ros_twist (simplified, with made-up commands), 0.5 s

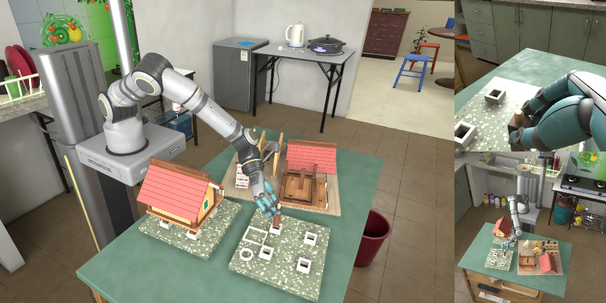R 637 10 97, 68 10 -73, 15 -99 0, 12, tips 13 27 106, 19 52 107, 3 52 107. Base. Camera 839 -556 641, -46 72 -52, 84 54 -1

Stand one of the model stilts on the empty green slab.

twist: {linear: {x: 0.002, y: -0.007, z: -0.008}, angular: {x: 0.05, y: -0.03, z: 0.04}}
gripper: {position: 0.000}
thumb: {thumb_x: 0.000, thumb_y: 0.000, thumb_z: 0.000}
index: {index_x: 0.000, index_y: 0.000, index_z: 0.000}
middle: {middle_x: 0.000, middle_y: 0.000, middle_z: 0.000}
cmd_vel: {linear: {x: 0.000, y: 0.000}, angular: {z: 0.000}}
